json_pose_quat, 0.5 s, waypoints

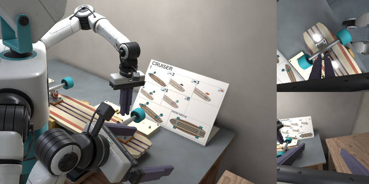R 365 -339 333, 81 41 -43, 36 -91 -19, 128. L 432 93 178, 0 2 -100, -98 -19 0, 9. Base. Camera 151 -827 748, 30 84 -44, 95 -30 8
{"right": {"position": [0.365, -0.339, 0.333], "rotation": [0.177, -0.839, -0.109, -0.504], "gripper": 0.128}, "left": {"position": [0.432, 0.093, 0.178], "rotation": [0.006, -0.771, 0.637, 0.008], "gripper": 0.009}, "base": [0.000, 0.000, 0.000]}

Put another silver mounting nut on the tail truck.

{"right": {"rotation": [0.177, -0.838, -0.110, -0.504]}, "left": {"position": [0.434, 0.026, 0.126], "rotation": [0.008, -0.820, 0.573, 0.005], "gripper": 0.008}}
